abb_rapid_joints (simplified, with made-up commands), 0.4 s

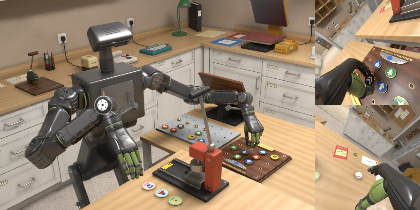R joints 71 43 -45 112 -125 103 -131, 506 -203 1114, 0 0 -100, 100 0 0, 96, tips 15 -12 123, 21 106 124, 4 106 125, -13 107 122, -28 104 102. L joints -6 57 23 85 77 -71 -36, 407 541 886, -1 -2 -100, -95 30 1, 32, tips 14 -21 124, 24 -68 126, 6 -68 125, -10 -42 56, -22 -42 51. Torso joints 452. Base. Camera 1467 -763 1822, -75 53 -40, 59 80 -4
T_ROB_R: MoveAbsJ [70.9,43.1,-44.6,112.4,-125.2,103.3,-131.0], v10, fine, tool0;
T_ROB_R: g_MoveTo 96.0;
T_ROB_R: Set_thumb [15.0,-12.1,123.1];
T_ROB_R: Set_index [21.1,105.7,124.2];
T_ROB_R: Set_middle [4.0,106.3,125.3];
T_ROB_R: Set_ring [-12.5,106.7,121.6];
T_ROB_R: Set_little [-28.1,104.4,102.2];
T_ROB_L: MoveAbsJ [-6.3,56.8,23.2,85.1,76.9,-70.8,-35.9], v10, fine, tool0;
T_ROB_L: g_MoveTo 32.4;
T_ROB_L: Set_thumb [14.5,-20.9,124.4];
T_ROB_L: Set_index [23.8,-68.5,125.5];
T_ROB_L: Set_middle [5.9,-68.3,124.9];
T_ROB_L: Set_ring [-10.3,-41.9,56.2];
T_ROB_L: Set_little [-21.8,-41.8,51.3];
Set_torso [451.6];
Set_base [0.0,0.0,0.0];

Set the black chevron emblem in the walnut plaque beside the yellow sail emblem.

T_ROB_R: MoveAbsJ [70.9,43.2,-44.5,112.6,-125.1,103.4,-130.9], v10, fine, tool0;
T_ROB_R: Set_thumb [14.9,-12.0,123.1];
T_ROB_L: MoveAbsJ [24.1,54.6,0.4,64.9,72.9,-69.8,-41.3], v400, fine, tool0;
T_ROB_L: g_MoveTo 17.5;
T_ROB_L: Set_thumb [15.7,-36.2,121.3];
T_ROB_L: Set_index [22.8,-61.5,124.1];
T_ROB_L: Set_middle [5.7,-62.7,123.2];
T_ROB_L: Set_ring [-10.5,-42.1,56.0];
T_ROB_L: Set_little [-21.1,-41.0,52.0];
Set_base [-0.1,0.0,0.0];
